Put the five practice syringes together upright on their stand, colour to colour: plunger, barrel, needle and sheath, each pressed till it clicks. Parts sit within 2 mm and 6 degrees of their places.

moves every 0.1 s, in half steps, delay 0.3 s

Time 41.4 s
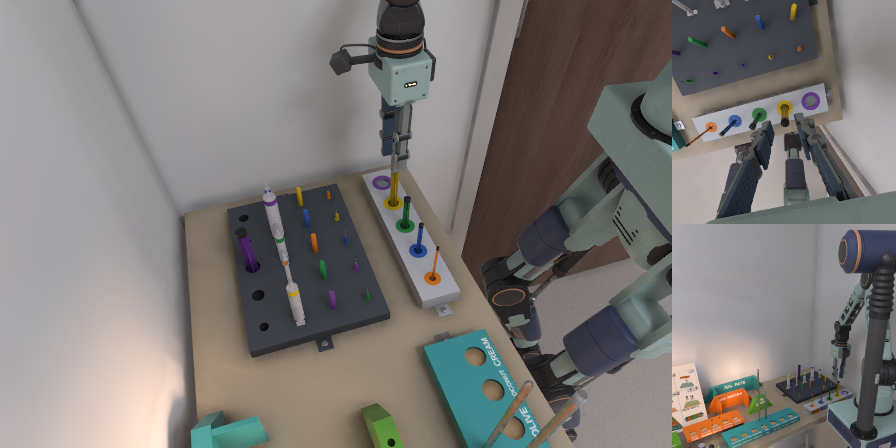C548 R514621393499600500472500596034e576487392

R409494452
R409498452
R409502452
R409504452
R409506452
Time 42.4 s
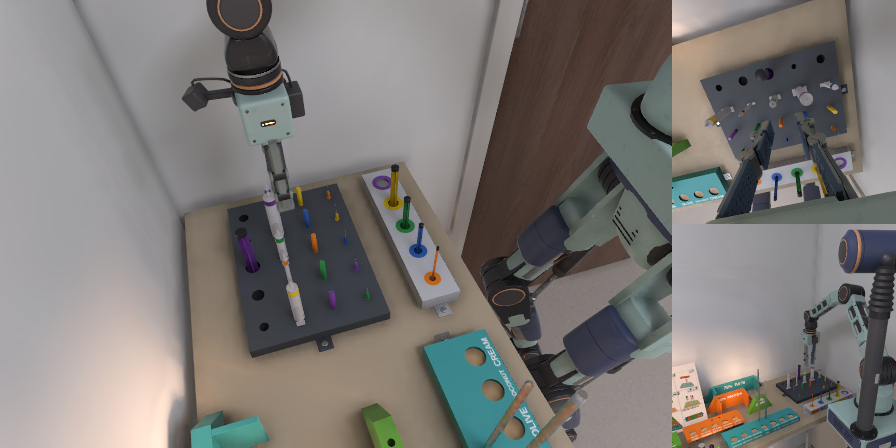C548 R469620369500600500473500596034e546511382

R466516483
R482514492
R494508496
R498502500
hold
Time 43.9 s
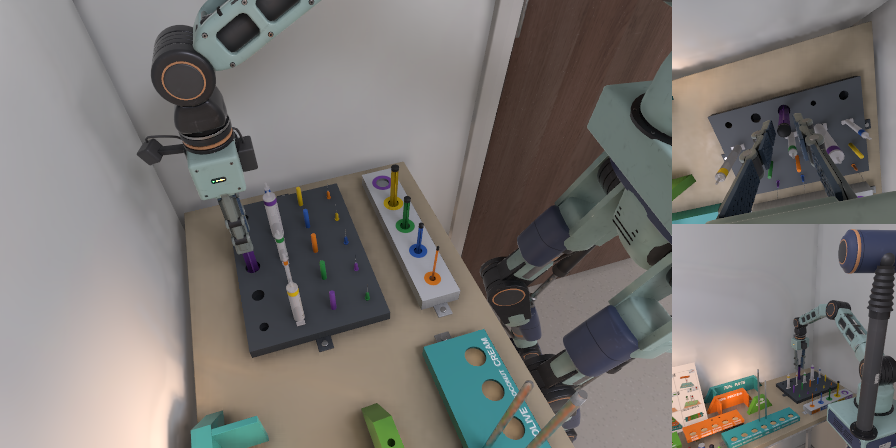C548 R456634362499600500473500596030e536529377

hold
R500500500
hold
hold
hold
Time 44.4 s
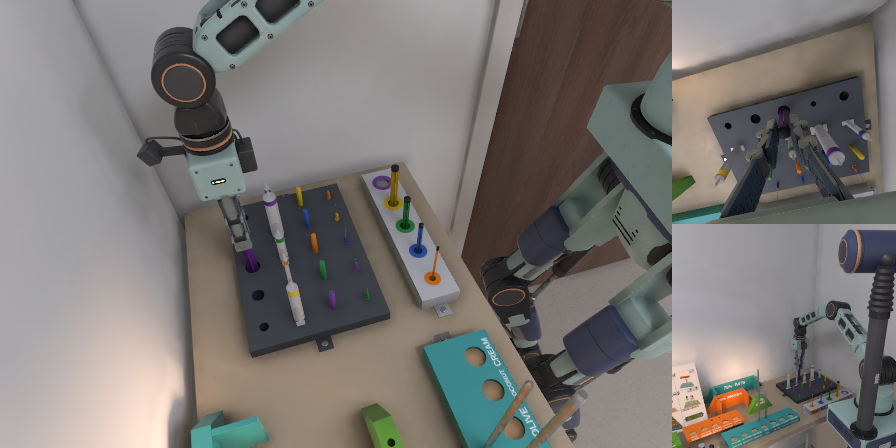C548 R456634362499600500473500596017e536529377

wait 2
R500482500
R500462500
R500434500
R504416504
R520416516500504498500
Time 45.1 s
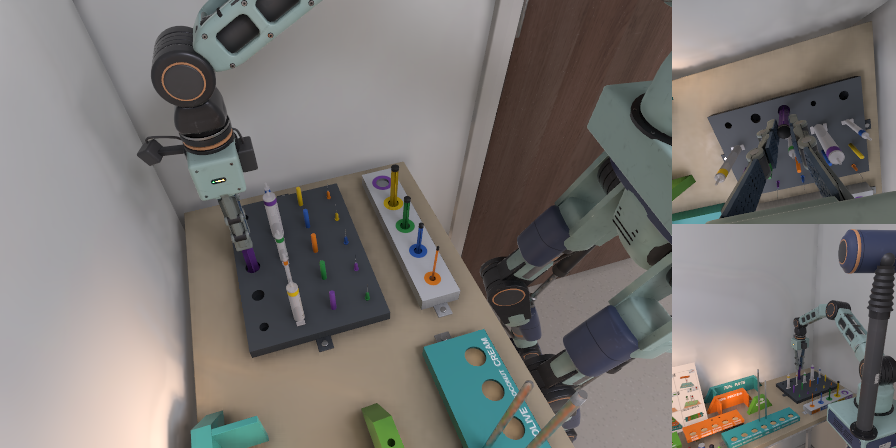C548 R456630362499600500473500596017e537527377

R539430531500506498500
R557452547500508500500e549430535
R571472559500510500500
R577490565500510498500
R577502565500510498500
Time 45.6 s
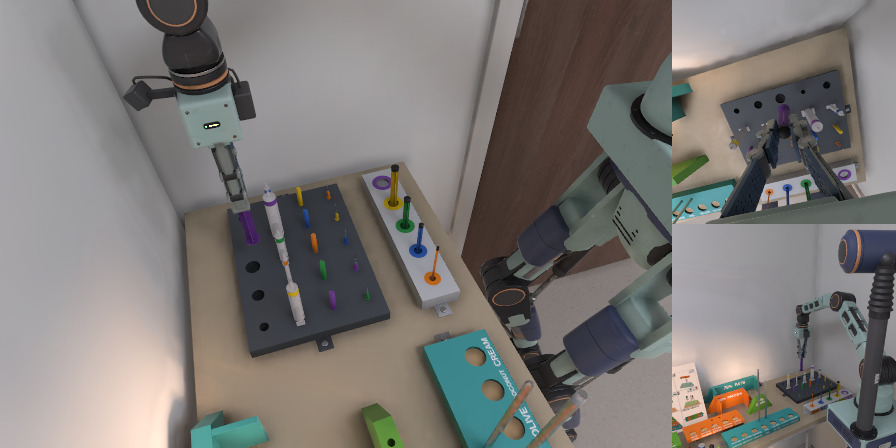C548 R464611368499600500476499597017e546511381

R577512565500510498500
R577516565500510498500
R577522563500510498500
R575524561500512498500
R575528561500512498500
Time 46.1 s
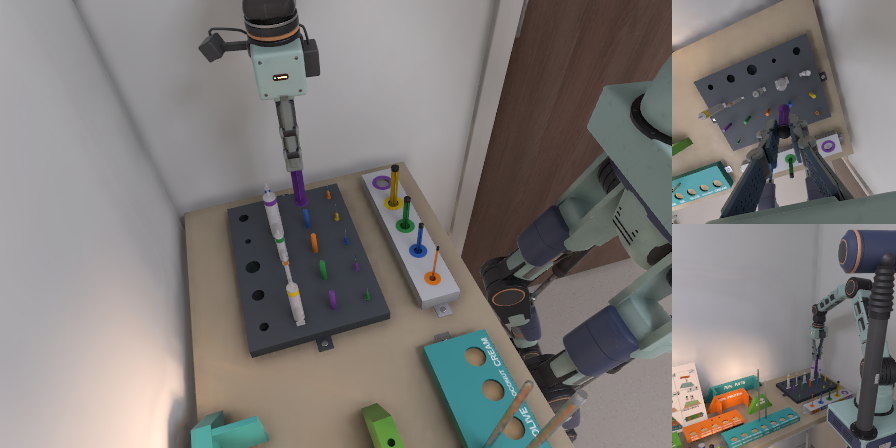C548 R483611384499600500485500599017e561497390

R573532561502510498500
R569534559502508500500
R563534553500508500500
R553534543500508500500
R541532531500506498500
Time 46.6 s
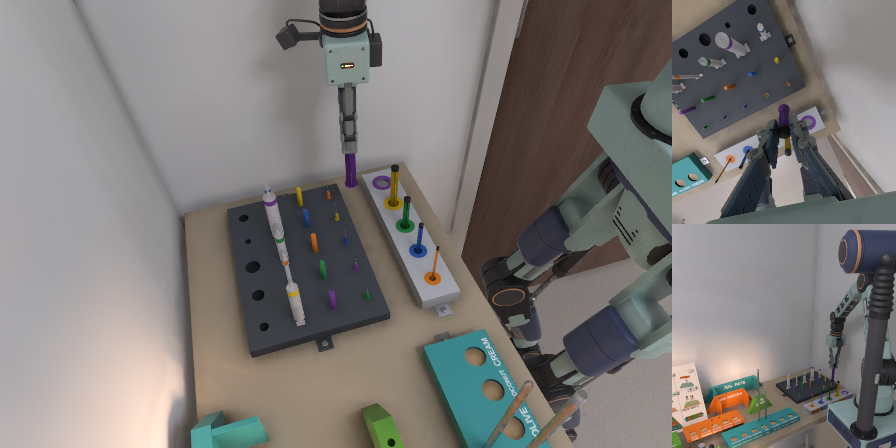C548 R503619401499600500495500600017e571491395

R524526520
R510518510
R504508504
hold
hold
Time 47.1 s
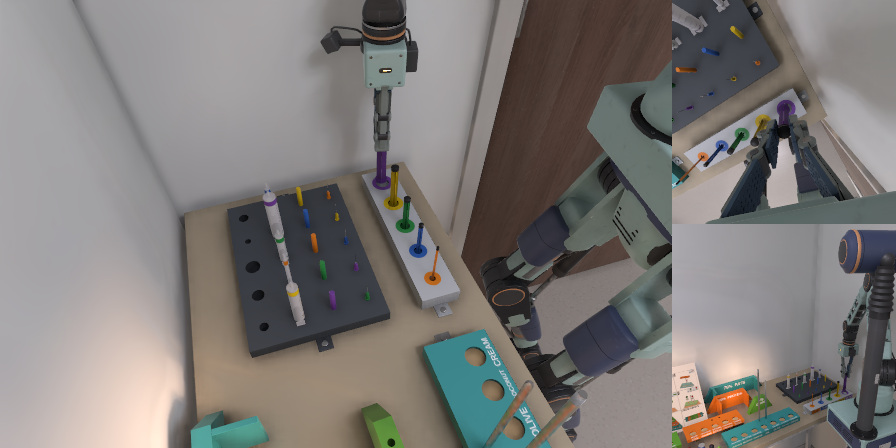C548 R515627410500600500500500600017e572491399

R500504500
R500508500500498500500
R500510500500486500500
R500508500500472500500
R500504500500464500500
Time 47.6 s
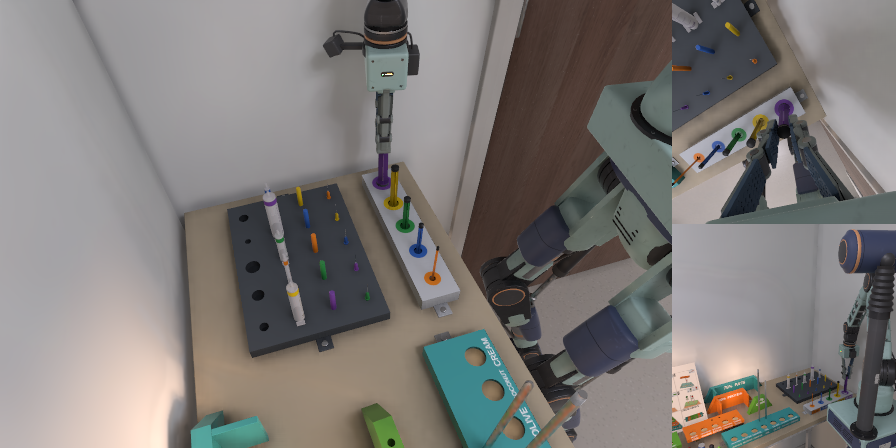C548 R515629410500600500498500600017e571492399

R500500500500466500500
R500500500500478500500
R500500500
hold
hold
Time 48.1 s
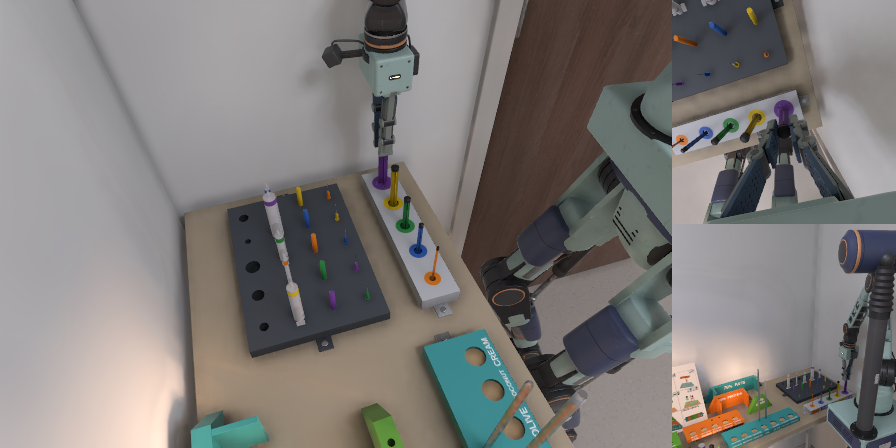C548 R515630410500600500473500596017e571492401

R500508500
R502514500
R502518500
R502520500
hold
hold
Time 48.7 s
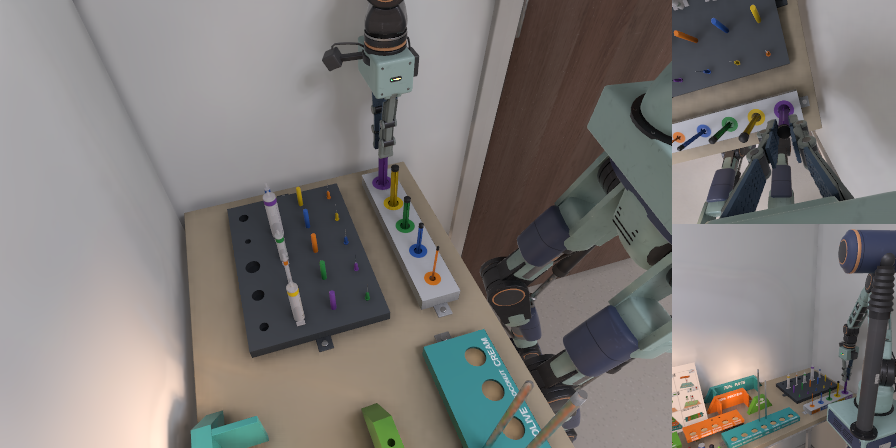C548 R515631410499600500472499596017e570493402

R502510500
R500502500500500500511
hold
R500500500
hold
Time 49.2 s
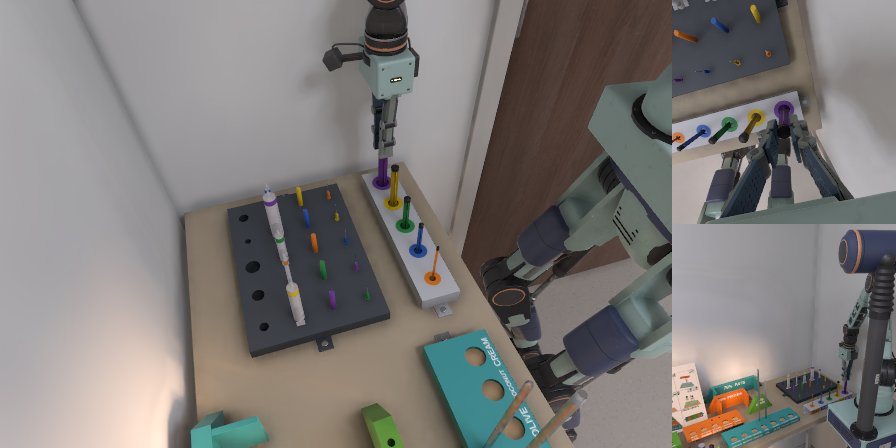C548 R515631410499600500472500596017e571493402

hold
hold
R500484500
R500466500
R498454500
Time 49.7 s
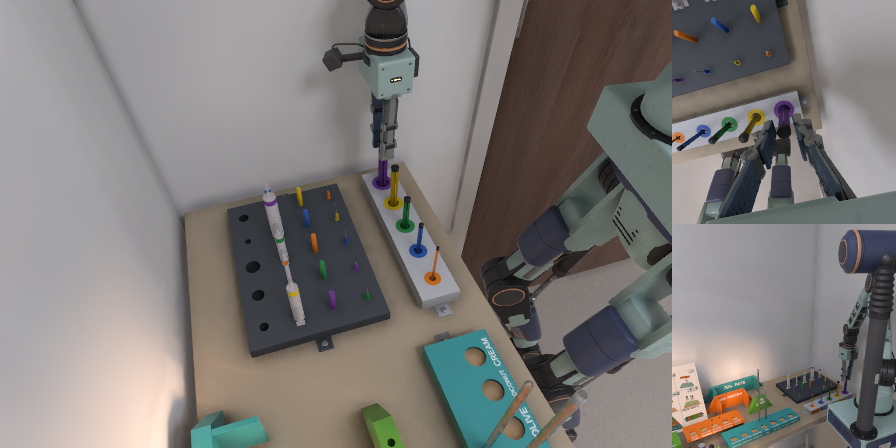C548 R515631410499600500472499596028e571493401

R492454498
R468466491
R442482483
R420496477
R408506474
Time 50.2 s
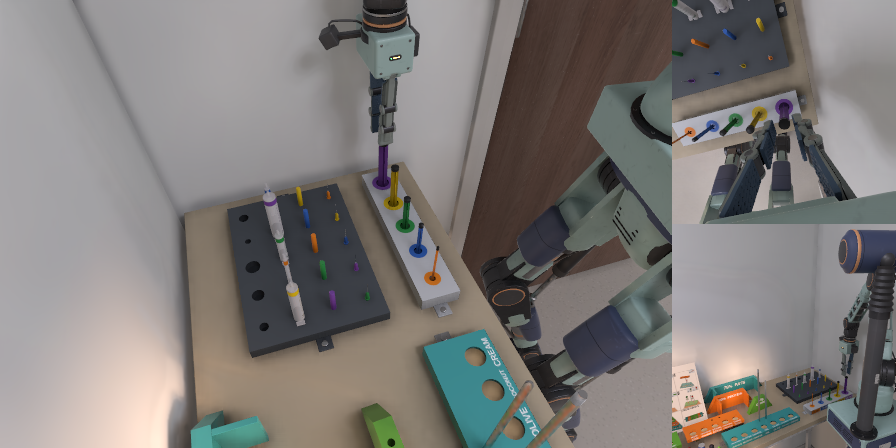C548 R510620409499600500472499596028e575489399

R405512472e438546503
R407514472
R408516474
R407520472
R412522474
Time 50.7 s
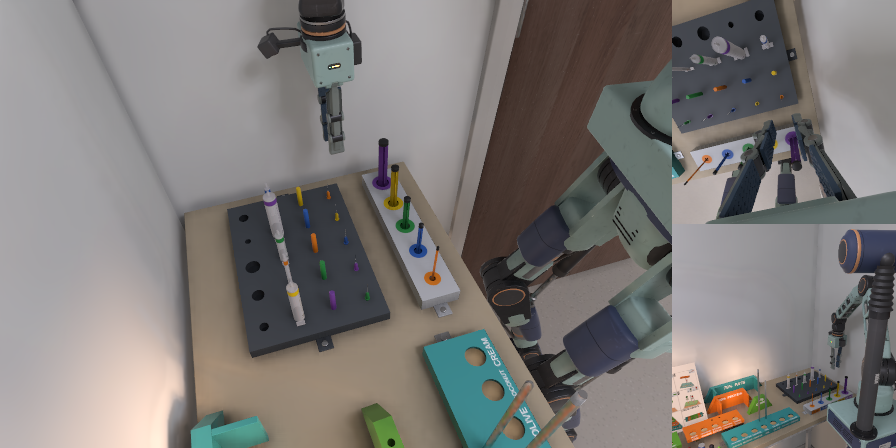C548 R488621402500600500472500596028e560500399

R418524478
R432524481
R450524485
R472520493
R488516496
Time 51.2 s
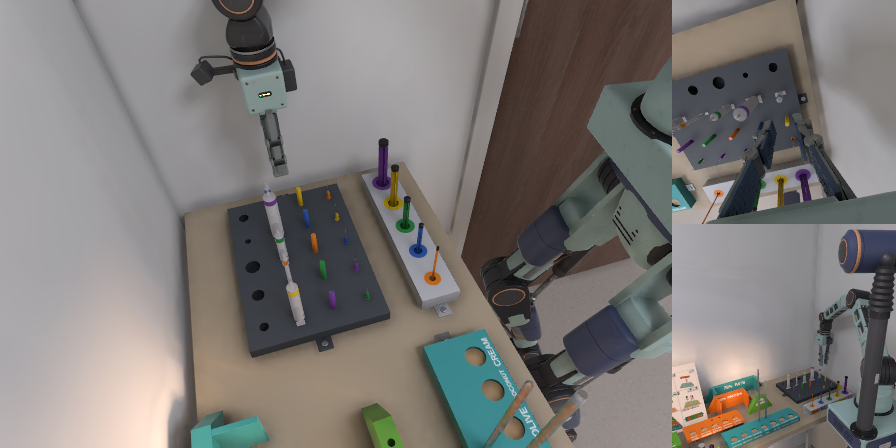C548 R464628395500600500472500596028e544518395

R498510500
hold
hold
hold
R500528500
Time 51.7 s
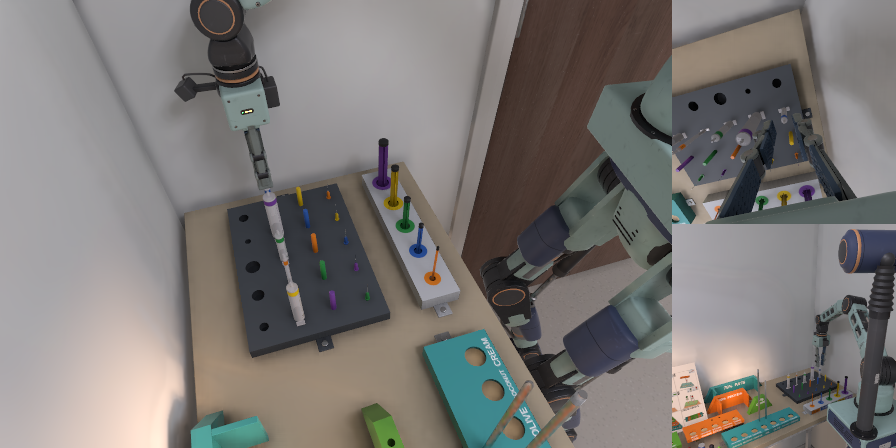C548 R461631395499600500472500596028e541522394

R500558500
R500578500
R500574500500500500495
R500550500
R500524500
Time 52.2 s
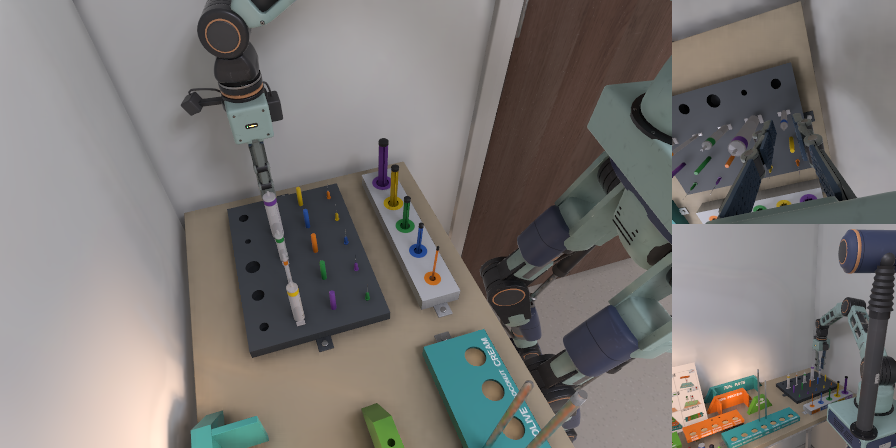C548 R461643395500600500472500596028e538528395

R500508500
hold
hold
R500498500500500500477
hold
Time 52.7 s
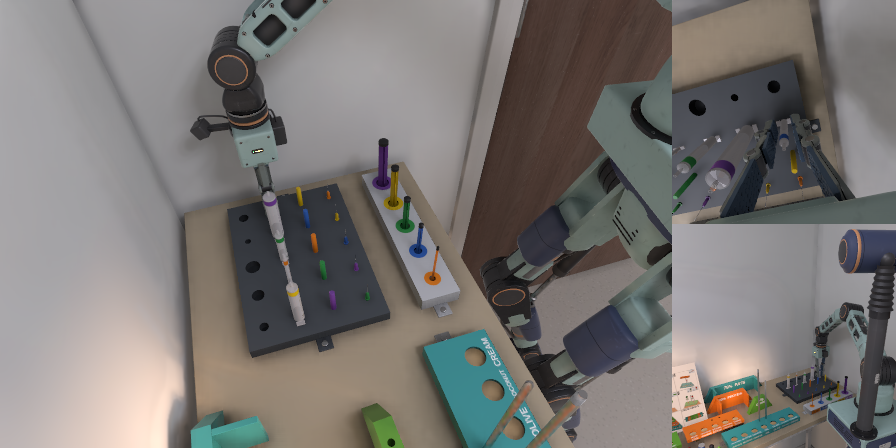C548 R461649395500600500472500596023e536532395

hold
hold
hold
hold
hold
hold
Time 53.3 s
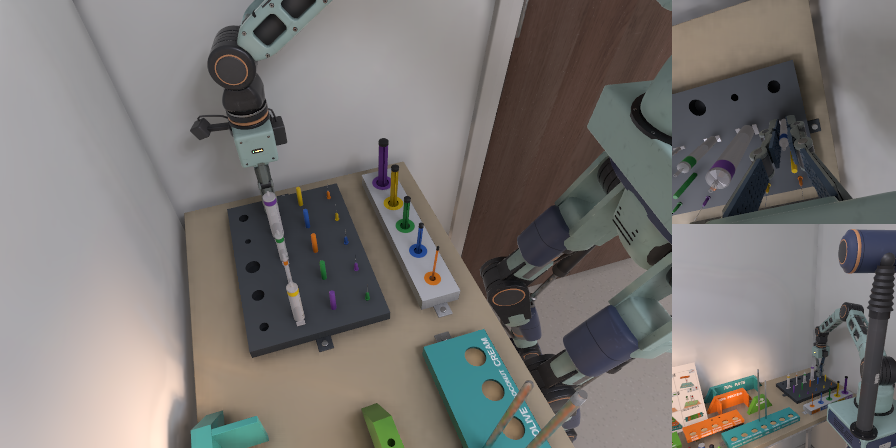C548 R461649395500600500472500596010e536532395

R500482500
R500460500
R500438500
R506426498
R528428489
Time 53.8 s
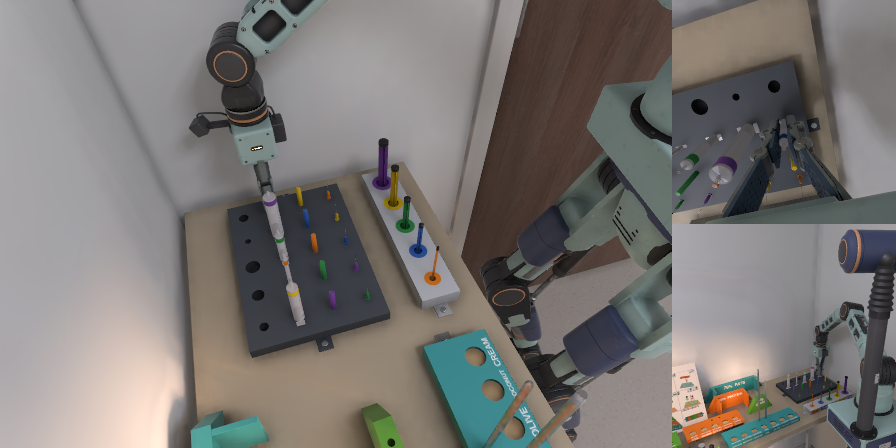C548 R461643395499600500472500596010e537529395

R552438479
R573456469
R587468462
R595480460
R597486460e556440489
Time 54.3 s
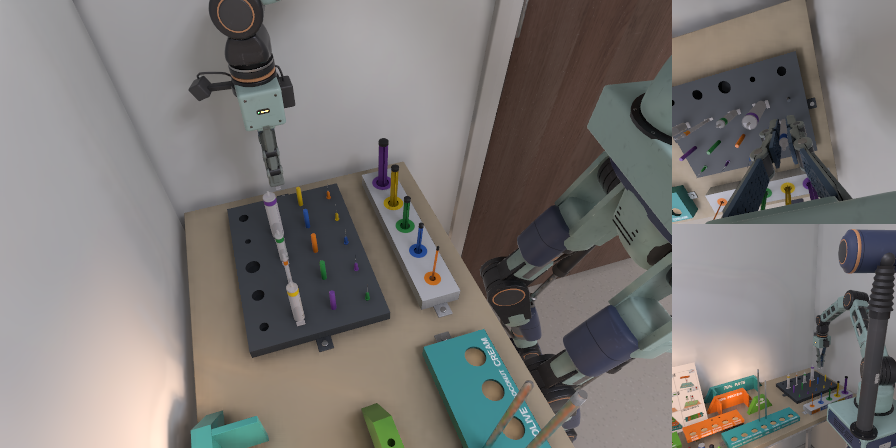C548 R472627390499600500472499596010e548512393

R597492458
R597494458
R597498458
R597502460
R593506460
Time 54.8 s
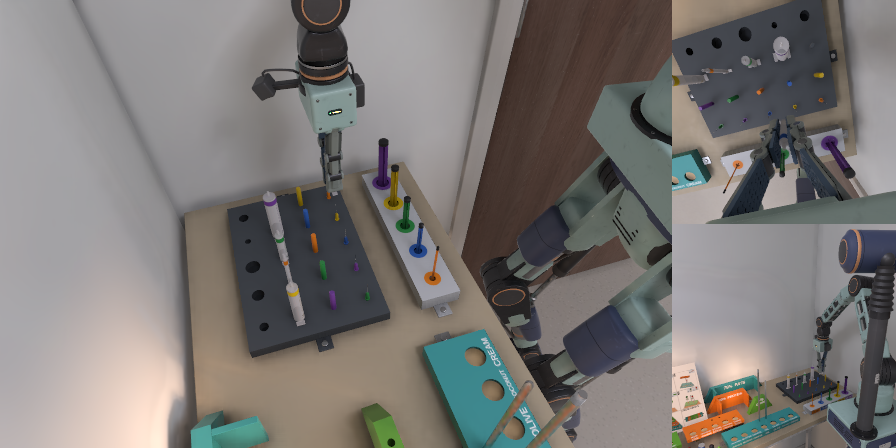C548 R500624378499600500472499596010e563495388

R587510462
R575514469
R558516477
R536516485
R518514492
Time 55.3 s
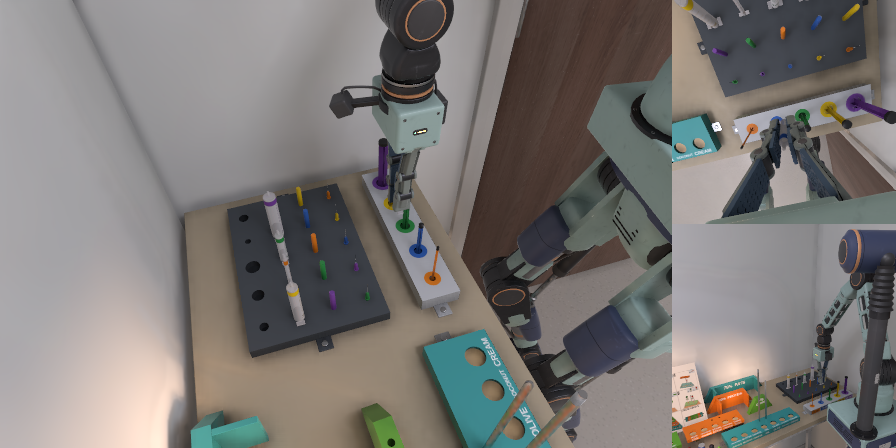C548 R524626368499600500472499596010e575486382

R506510498
R502504500
hold
hold
R498504500
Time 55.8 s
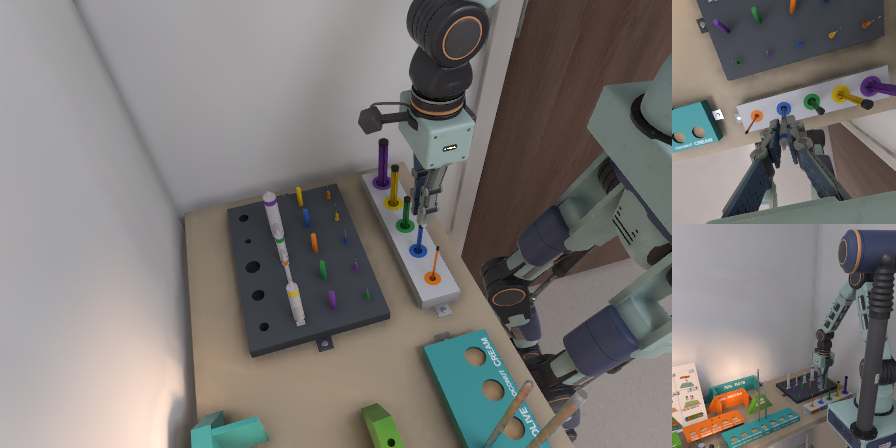C548 R527629366500600500472500596010e575486381

R498510500
R500510500
R500508500
hold
R500502500
hold
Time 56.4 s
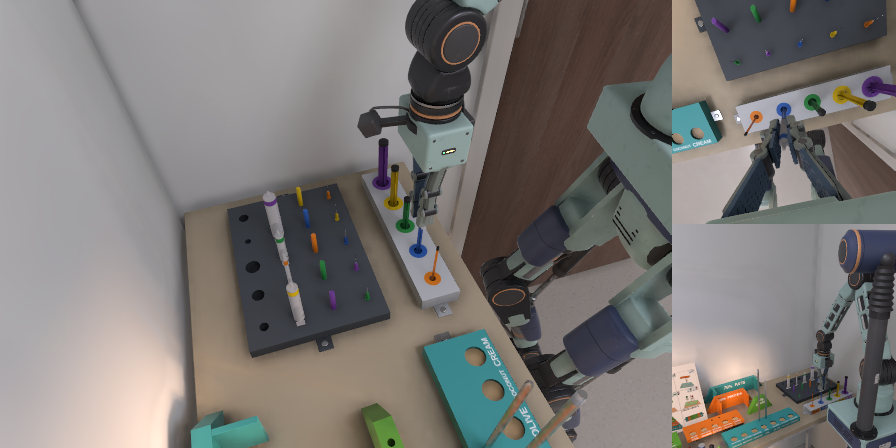C548 R527630366500600500472500596010e573487380

hold
R500510500
R500522500
R500532500
R500538500
R500540500
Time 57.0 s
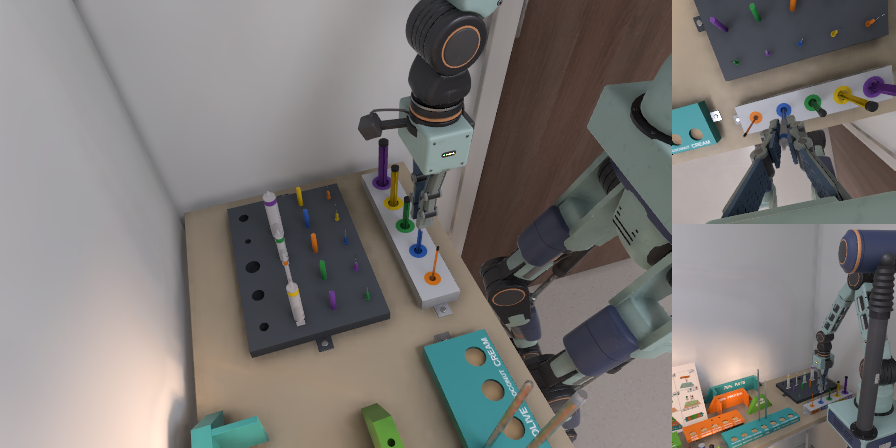C548 R527633366500600500472500596010e571488380

R500542500
R500544500
R502540500
R502530500
R502520500
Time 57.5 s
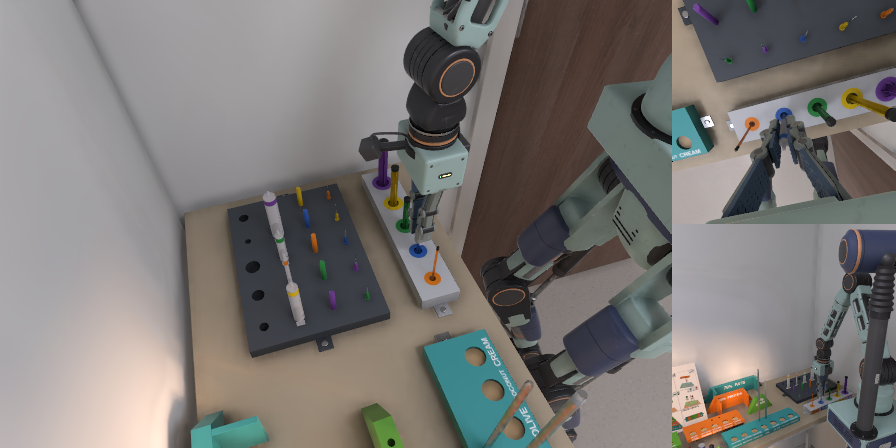C548 R527642366500600500472500596010e563494378

R502518500
hold
hold
R500510500
R500502500500500500511
hold
